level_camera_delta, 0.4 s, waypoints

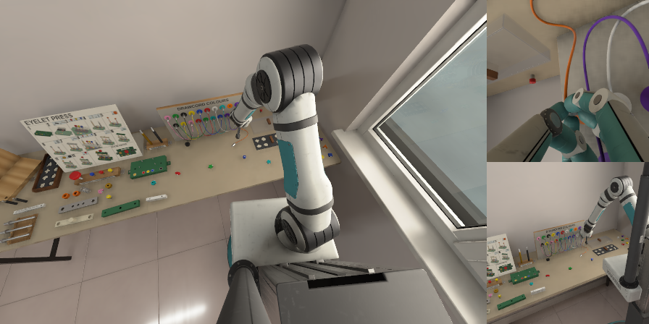R 0 701 679, 6 72 69, -40 -61 68, 32, tips 0 28 100, 7 -1 143, 10 19 146, -9 20 146, -7 -1 144. Base. Camera 837, 0 88 48, 100 0 0

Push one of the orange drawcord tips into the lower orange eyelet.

R498500506501500501499t500500500i482504487m500499500r501499500l520499486 B500500500
